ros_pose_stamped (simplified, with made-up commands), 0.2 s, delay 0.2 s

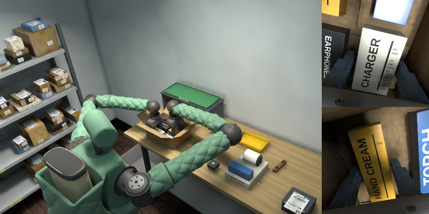R 689 42 38, 0 -1 -100, -100 5 0, 47. L 620 158 37, 0 0 -100, -100 6 0, 62. Base. Camera -503 -1059 1305, 59 60 -54, 65 -75 -12
right_pose: {position: {x: 0.6889, y: 0.0420, z: 0.0376}, orientation: {x: 0.688, y: -0.726, z: 0.003, w: 0.001}}
right_gripper: {position: 0.0467}
left_pose: {position: {x: 0.6205, y: 0.1577, z: 0.0367}, orientation: {x: 0.685, y: -0.729, z: 0.000, w: 0.003}}
left_gripper: {position: 0.0619}
base: {forward: 0.0000, left: 0.0000, turn_left: 0.000}

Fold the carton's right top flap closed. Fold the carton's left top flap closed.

right_pose: {position: {x: 0.6894, y: 0.0411, z: 0.0629}, orientation: {x: 0.688, y: -0.726, z: 0.003, w: 0.001}}
left_pose: {position: {x: 0.6231, y: 0.1604, z: 0.1109}, orientation: {x: 0.695, y: -0.719, z: 0.004, w: 0.002}}
